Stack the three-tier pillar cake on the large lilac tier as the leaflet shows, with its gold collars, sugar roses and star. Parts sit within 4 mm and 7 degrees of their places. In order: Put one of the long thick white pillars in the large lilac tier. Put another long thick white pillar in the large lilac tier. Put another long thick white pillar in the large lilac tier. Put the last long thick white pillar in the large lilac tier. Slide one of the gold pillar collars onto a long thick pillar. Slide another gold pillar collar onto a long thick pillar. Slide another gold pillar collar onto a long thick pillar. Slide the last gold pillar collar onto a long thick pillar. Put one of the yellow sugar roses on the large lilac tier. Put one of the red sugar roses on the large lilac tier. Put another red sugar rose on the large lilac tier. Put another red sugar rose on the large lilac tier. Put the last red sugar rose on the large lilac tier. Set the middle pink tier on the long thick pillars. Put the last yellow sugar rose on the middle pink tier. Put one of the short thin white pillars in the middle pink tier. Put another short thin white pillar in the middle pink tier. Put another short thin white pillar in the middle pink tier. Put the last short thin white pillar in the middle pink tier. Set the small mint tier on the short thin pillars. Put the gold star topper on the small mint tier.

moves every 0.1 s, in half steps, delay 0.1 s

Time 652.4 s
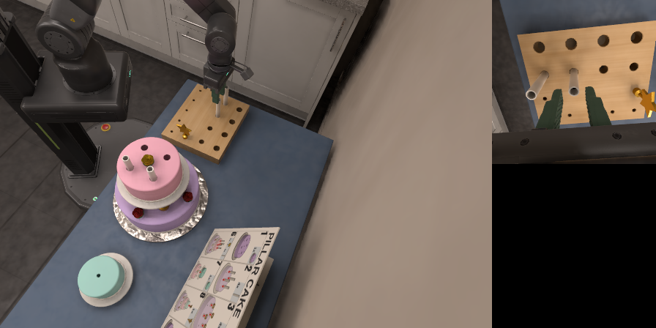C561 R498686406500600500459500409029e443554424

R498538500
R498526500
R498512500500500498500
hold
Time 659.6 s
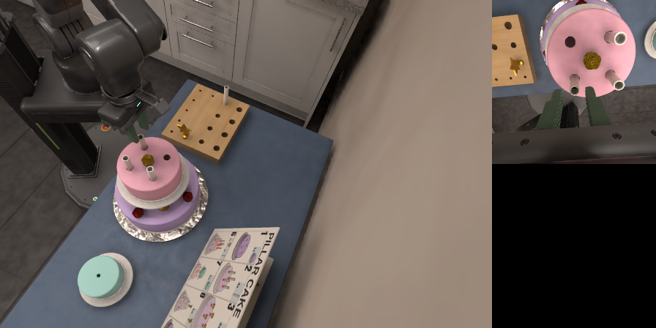C561 R455644343500600500459500409029e408543410

R550522583
R551532585
R551536585
R550536583
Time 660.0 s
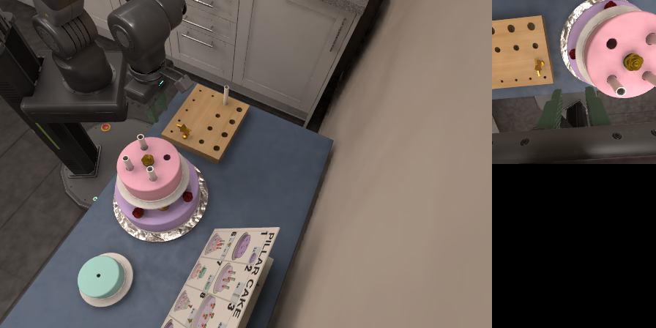C561 R465647359500600500459500409029e408543416

R552536582
R553536584
R551536585
R551536585
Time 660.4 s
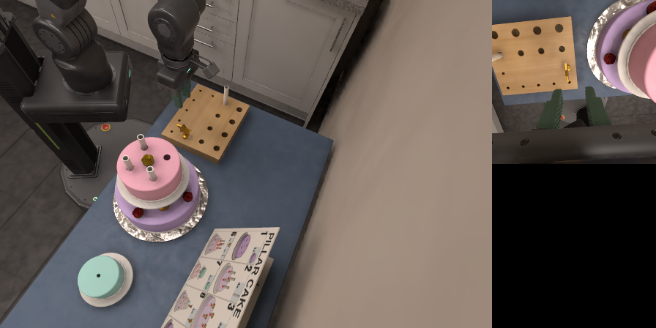C561 R477655377499600500459499409029e413543418

R551536585
R550536583
R550536583
R552536582
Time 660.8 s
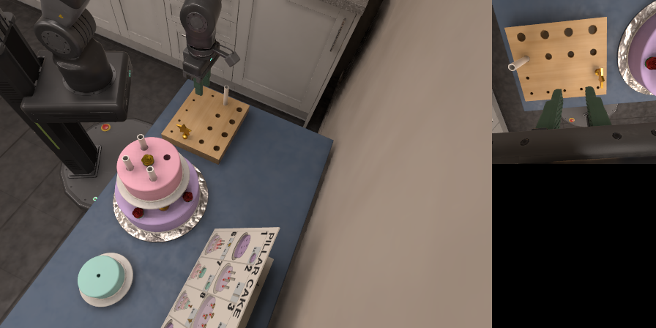C561 R488663395499600500459499409029e422545422

R552536582
R550538581
R541548568
R533558552
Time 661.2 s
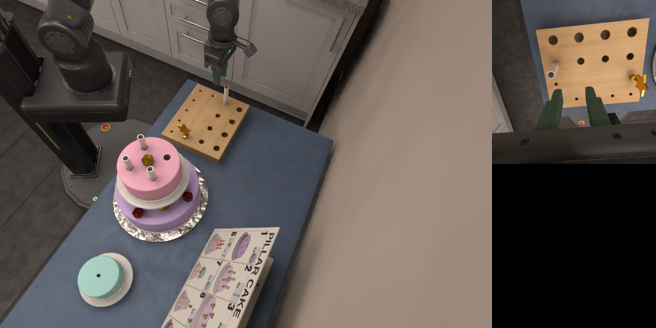C561 R499671413499600500459499409029e433549428

R517552527
R504536509
R498518500
hold
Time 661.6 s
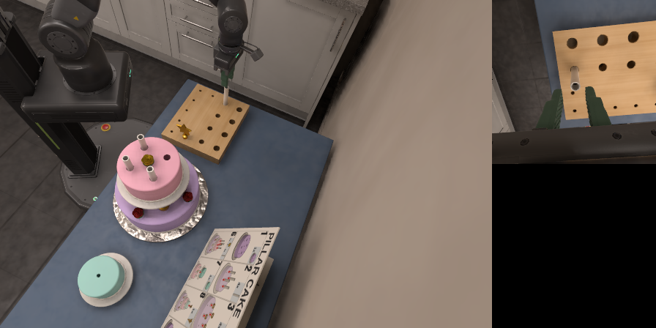C561 R504681420499600500459500409029e443554431

hold
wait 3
R498498499
R497498497
hold
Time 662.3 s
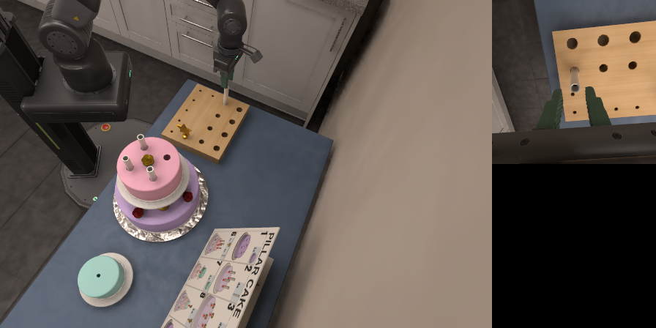C561 R504682420500600500459500409029e443554431

hold
hold
R498510500
R496524501
R496538499
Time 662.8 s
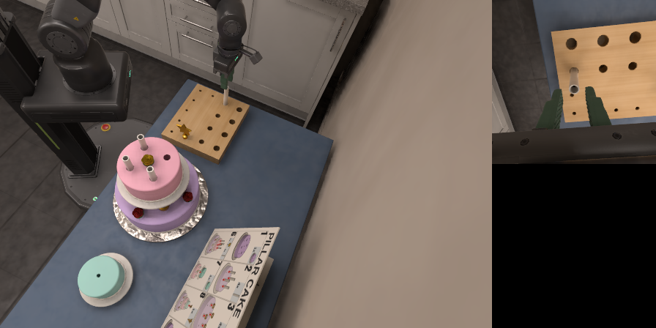C561 R504684420500600500459500409029e444555431

R498546499
R500538500
R498526500
R498512500
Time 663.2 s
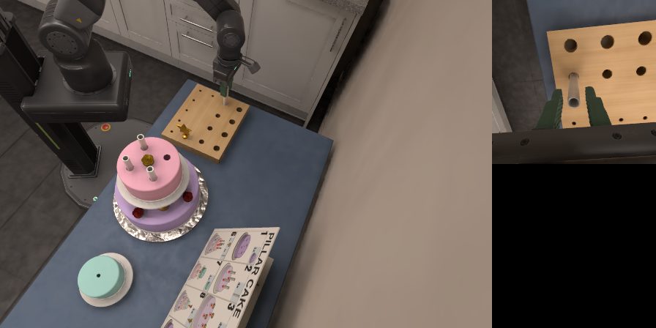C561 R504693420500600500459500409029e450559432

hold
hold
R498498500500500500479
hold
hold
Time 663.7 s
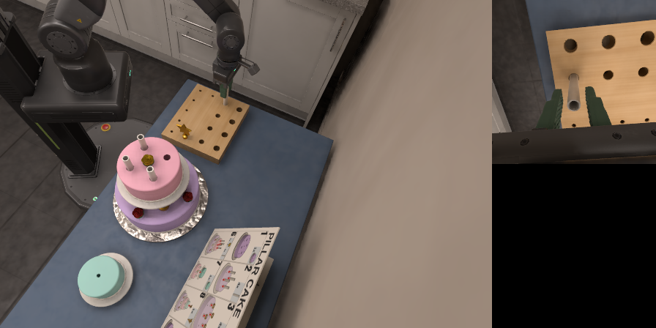C561 R503694420500600500459500409029e451559432

hold
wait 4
R498482500
R498462499
R498436499
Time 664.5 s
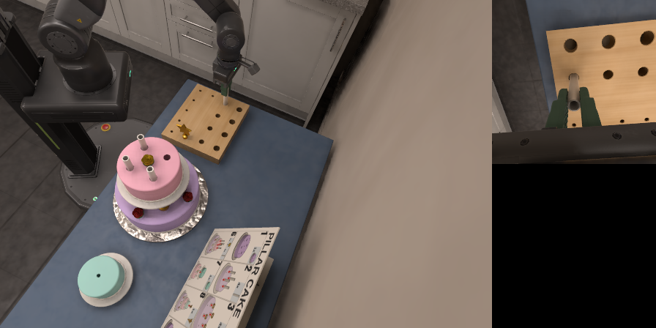C561 R504692420500600500459500409014e450559432

R497414497
R493400487
R488398476
R483404461
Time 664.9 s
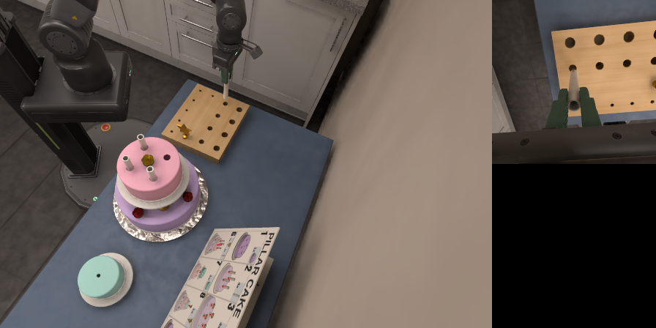C561 R503675418500600500459500409014e438552430

R477414448
R472428433
R467440421
R463454412
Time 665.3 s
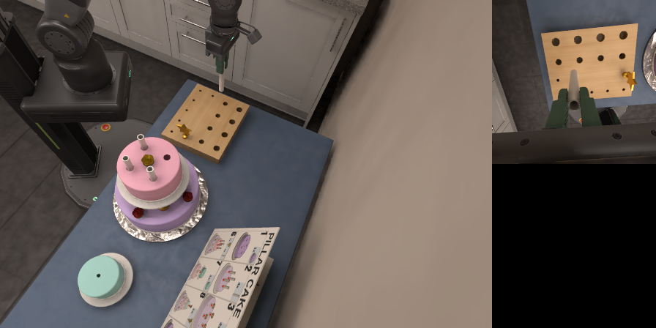C561 R498656407500600500459500409014e424546426

R460464409
R460470407
R461472404
R461474404
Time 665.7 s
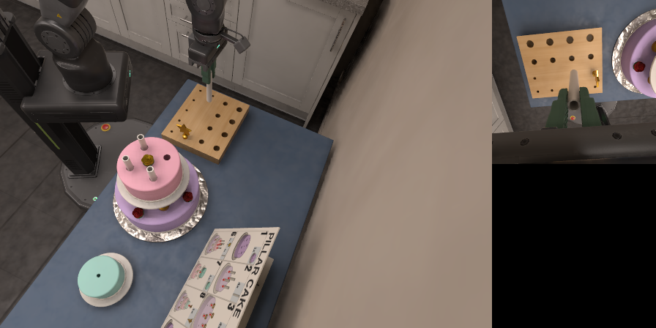C561 R490647387500600501459501409014e416544421

R460476407
R460476407
R459474405
R461474404
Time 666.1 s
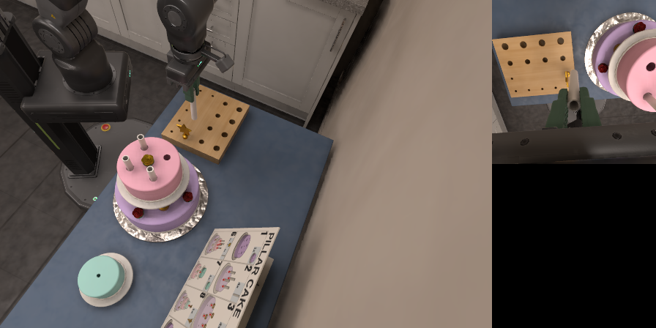C561 R481642367500600501460501409014e414544416

R462476406
R462476410
R464478416
R474490440
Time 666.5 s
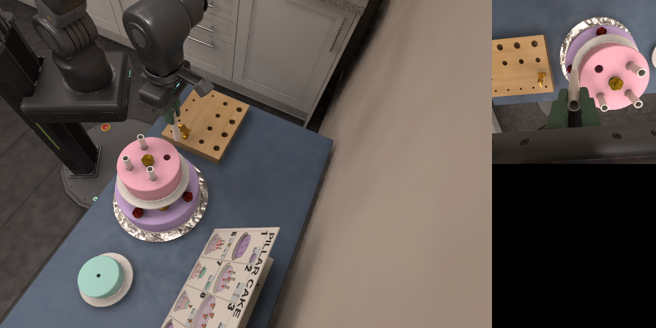C561 R473636346500600501459501409014e414545409

R486504468
R493506489
hold
hold
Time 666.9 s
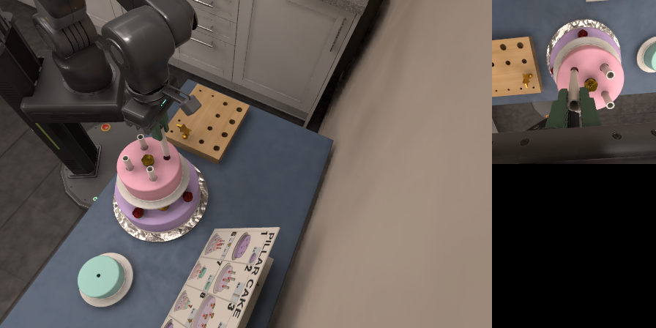C561 R469636336500600500459500409014e415546405

hold
hold
hold
R501498504
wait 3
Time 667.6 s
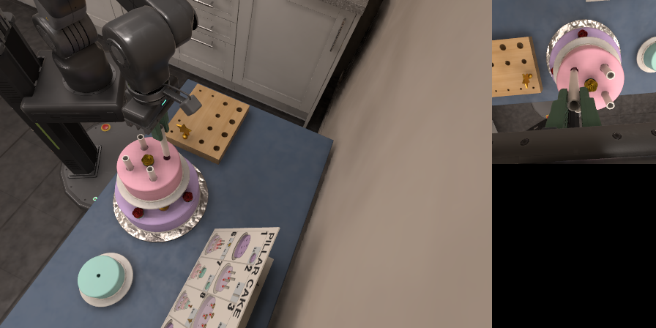C561 R469636337500600500459500409014e415546405

R497512503
R497530503
R499546502
R499558502
R499562502
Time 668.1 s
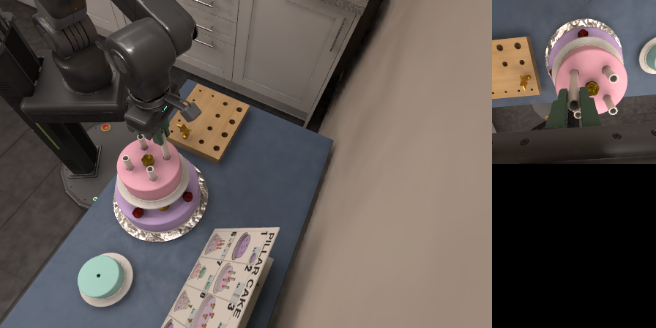C561 R469642337500600500459500409014e417547404

R499558502
R499544502
R499528502
R499512502
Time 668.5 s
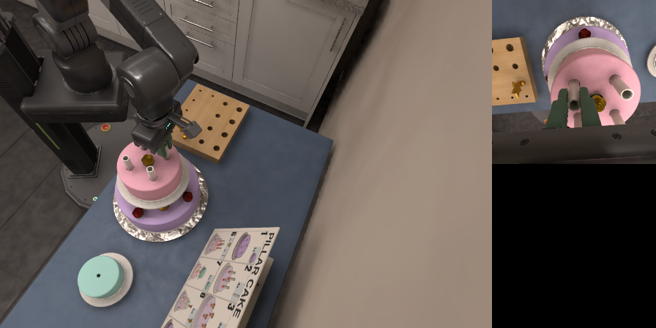C561 R469654337499600500459500409014e421549400

hold
hold
R499498502500500500515
hold
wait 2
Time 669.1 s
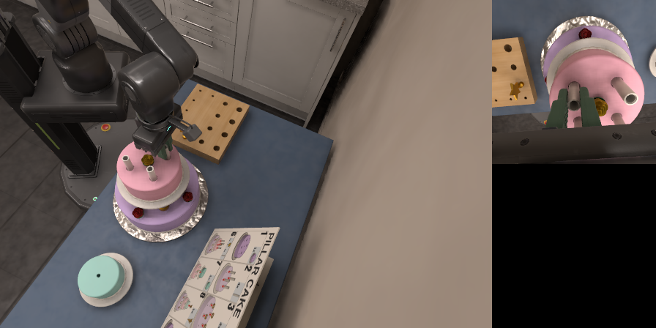C561 R469656337500600500459500409014e422549400

hold
hold
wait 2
R500484502
R500464502
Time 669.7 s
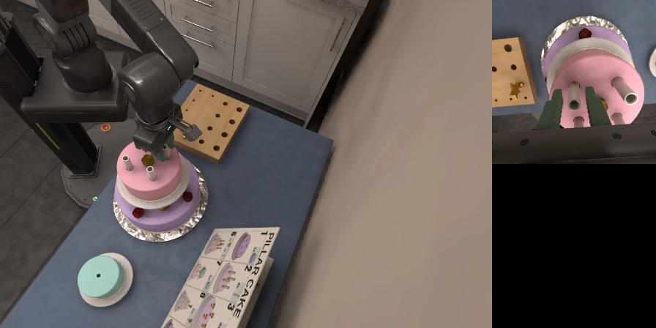C561 R469656337500600500459500409029e422549400

R498436500500500498500
R493414496499498496500
R481408482498496490500
R467422467496496482516
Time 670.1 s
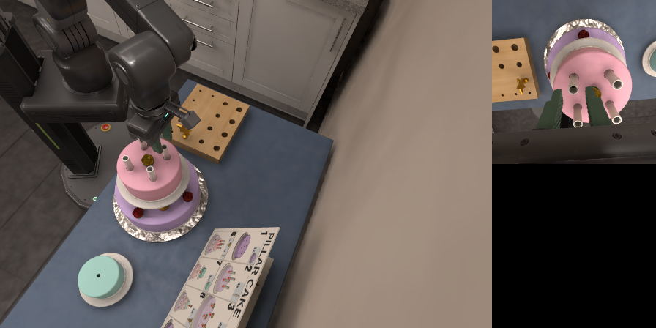C561 R469643336501600500460500408029e417546404

R453464447494494475500
R442506436493490469526
R438534430490490467500
R441544432490490467527
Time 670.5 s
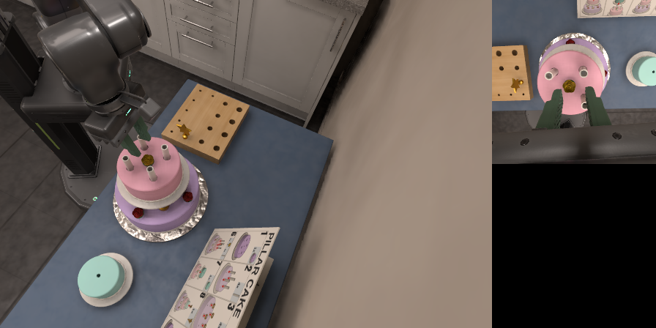C561 R459635325519598497465504406037e408544404

R443546433490490467500
R442546436490492467509
R440544436490492467500
R440544436492490467510
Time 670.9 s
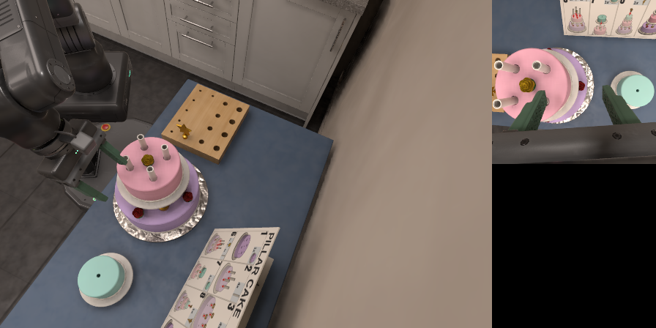C561 R446645310544590492473505404073e404547394

R441544434492490467500
R442544436490490467511
R442546438490490467500
R443548440491490469515
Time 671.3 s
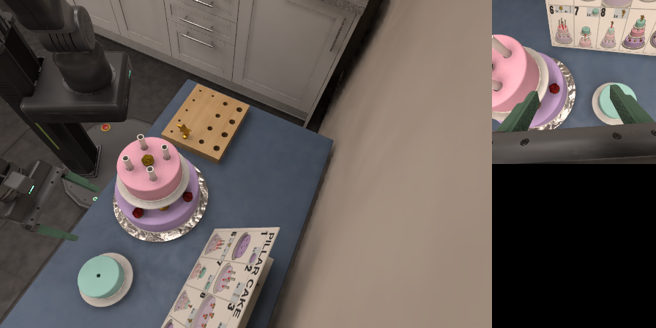C561 R433655295565575492482505402094e397554375

R445556443493492471500
R451566450494494473500
R459576456493494477500
R467584463493494481500
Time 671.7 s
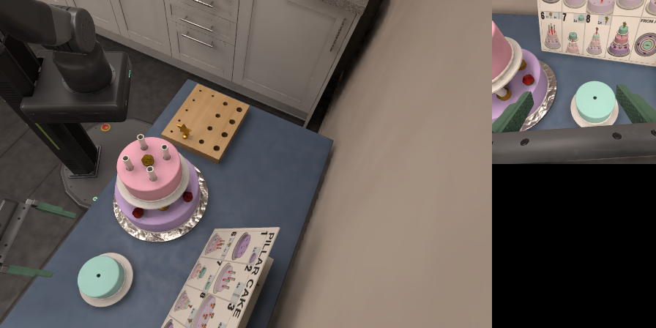C561 R421668282581558493489503401109e386569354

R475592473496496484500
R481596480497498488500
R487596487498498492500
R492590494499500496500
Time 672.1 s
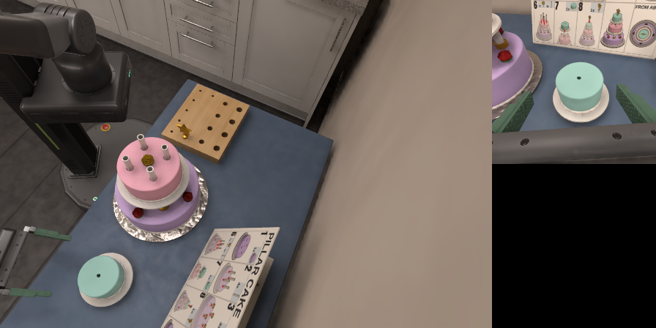C561 R415688275588547494493500400109e379588338

R498568499
R500542500
R500520502
hold
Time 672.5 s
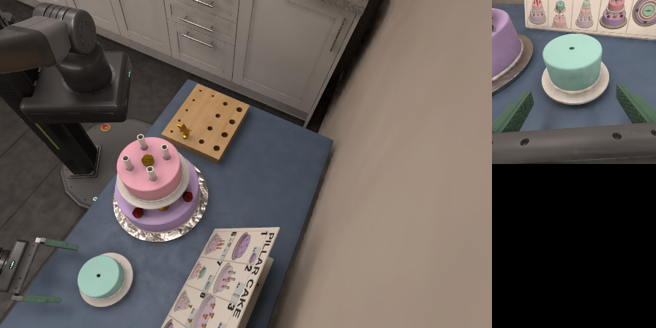C561 R413703274589545494493500400109e376600331

hold
hold
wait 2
R504498501
hold
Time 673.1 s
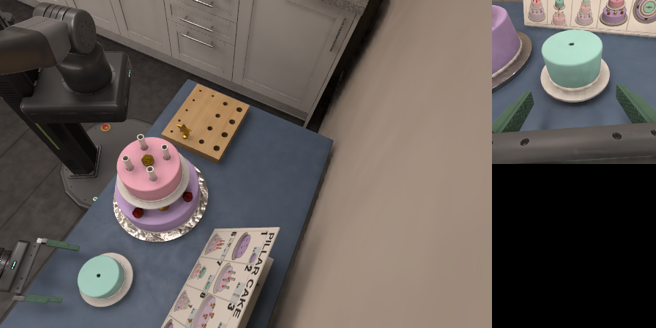C561 R413704274589546494493500400109e376600331

hold
hold
R513500501
R527502500
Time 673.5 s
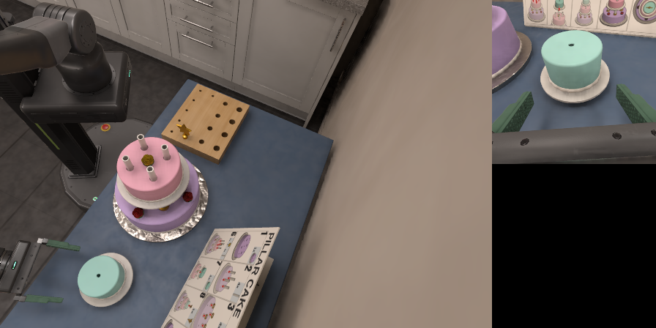C561 R414704274589546494493500400109e376600331

R543506498
R553506498
R559506496
R555506497
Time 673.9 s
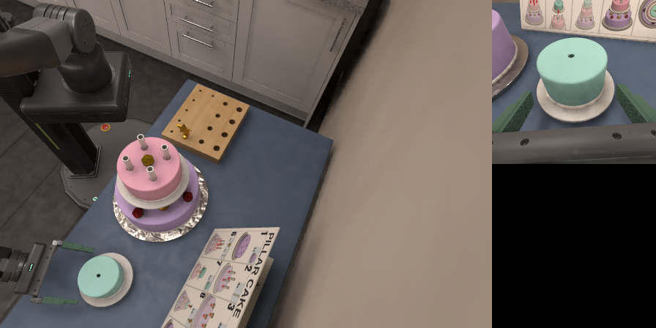C561 R424705273589546494493500400109e382601330

R545504500
R535502500
R527500500
R522500499
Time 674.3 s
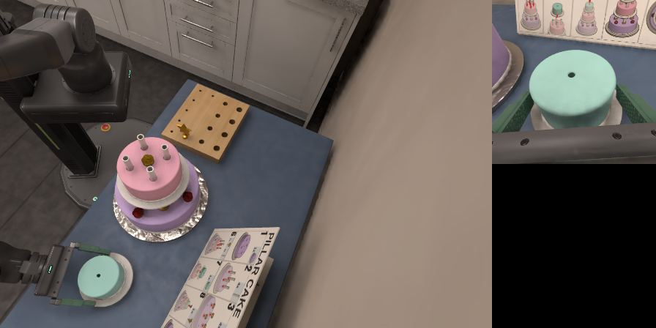C561 R433706272589546494493500400109e387601329

R513498501
hold
hold
R500500502500500500470
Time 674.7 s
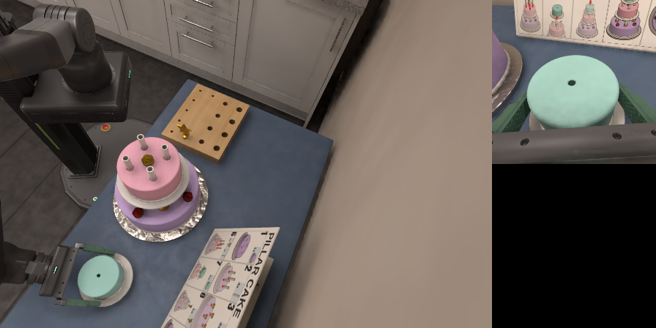C561 R435706272589546494493500400109e389601329

hold
hold
hold
hold
hold
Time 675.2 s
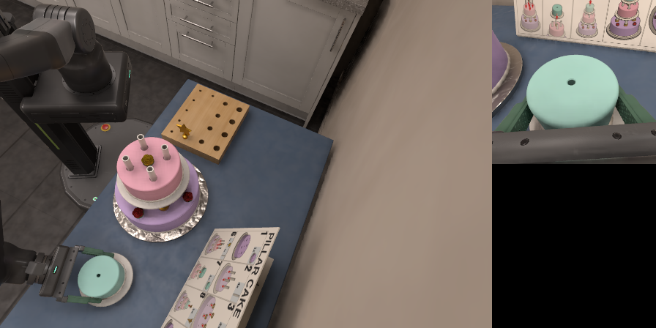C561 R435706272589546494493500400095e389602329

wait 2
R500488502
R500474502
R502454501
R500440502
